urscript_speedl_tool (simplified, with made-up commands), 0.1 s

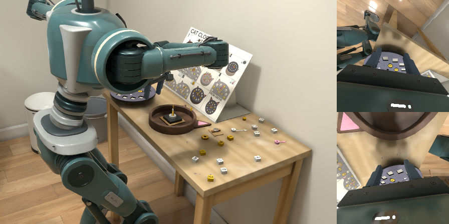R -36 674 1405, -15 98 14, -67 0 -74, 60. L -211 674 1560, 15 98 -15, 67 1 75, 60. Base. Camera 1519, 2 47 88, 100 -4 0

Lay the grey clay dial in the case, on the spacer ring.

right: speedl(in_tool([0.002, -0.010, 0.043, 0.00, 0.00, 0.00]), a=5)
right: rq_move(116)
left: speedl(in_tool([0.010, -0.001, 0.040, 0.00, 0.00, 0.00]), a=5)
left: rq_move(116)
set_base([0.000, 0.000, 0.00])
